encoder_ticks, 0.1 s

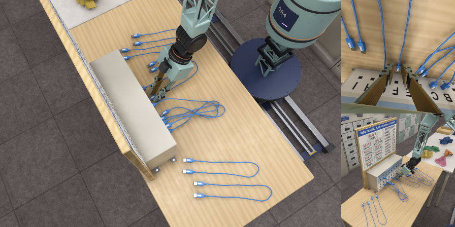R joints -1 52 120 1 -22 0, 851 13 30, 50 0 -87, 0 100 0, 26. Torso joints 194. Camera 1017 463 1093, -15 -30 -94, -86 51 -2
2036,2644,3408,2059,1800,2047,26,194

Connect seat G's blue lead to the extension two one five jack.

2033,2644,3408,2070,1800,2044,0,194
